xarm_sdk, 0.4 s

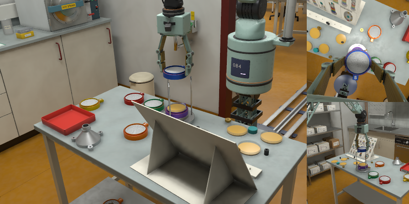R 821 42 254, -1 -2 -100, 22 -98 2, 107. Base. Camera 1877 890 756, -66 -62 -44, -66 75 -6
arm.set_servo_cartesian([821.0, 42.2, 254.4, 179.1, 0.6, 12.7])
arm.set_gripper_position(518)
base.move(0.0, 0.0, 0.0)

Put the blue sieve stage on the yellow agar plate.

arm.set_servo_cartesian([820.9, 42.9, 137.9, 180.1, 0.1, 12.7])
arm.set_gripper_position(488)
base.move(0.1, 0.1, 0.0)
